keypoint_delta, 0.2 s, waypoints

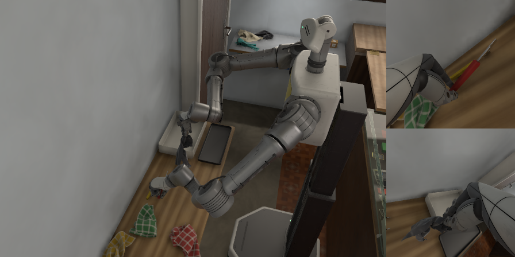R -26 1109 1234, 0 100 0, -40 0 92, 0, tips 17 41 135, 25 53 135, 6 53 136, -11 51 132. L -151 1331 1031, -8 100 -2, 96 7 -27, 0, tips 16 -37 134, 17 -59 136, 7 -48 68, -11 -46 60. Base. Camera 1371, 1 66 75, 100 -1 0

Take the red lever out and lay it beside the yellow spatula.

R500500500502499495498499504t503524490i497488495m499492496 L495505510483496470492496468t500477491i504524489m500500500r500500500 B500500500
